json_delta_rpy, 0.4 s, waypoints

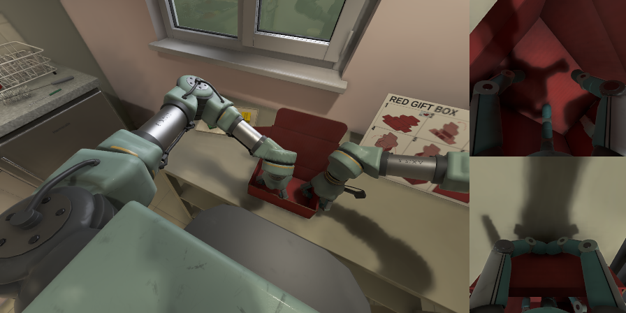R 453 -107 20, 0 0 -100, -89 46 -1, 7, tips 0 -9 132, 6 2 131, -16 9 132. L 445 40 25, 31 -5 -95, 93 -20 32, 80, tips 0 50 146, 42 -25 146, -38 -24 146. Base. Head 27 52. Camera 90 34 597, 55 29 -78, 46 -89 0

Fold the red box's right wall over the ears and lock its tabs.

{"right": {"position": {"x": -0.1, "y": 2.1, "z": -5.8}, "rotation": {"roll": 12.6, "pitch": 0.8, "yaw": 0.8}, "grip": 0.00, "thumb": {"thumb_x": 0.0, "thumb_y": 6.1, "thumb_z": -4.0}, "index": {"index_x": -8.0, "index_y": 3.1, "index_z": -3.0}, "middle": {"middle_x": 10.9, "middle_y": -9.0, "middle_z": -8.9}}, "left": {"position": {"x": -0.1, "y": 0.1, "z": -15.2}, "rotation": {"roll": -0.7, "pitch": -0.7, "yaw": 0.4}, "grip": 0.67, "thumb": {"thumb_x": 0.0, "thumb_y": 0.4, "thumb_z": 0.1}, "index": {"index_x": -3.2, "index_y": -9.1, "index_z": 1.0}, "middle": {"middle_x": -18.5, "middle_y": -7.1, "middle_z": 0.8}}}
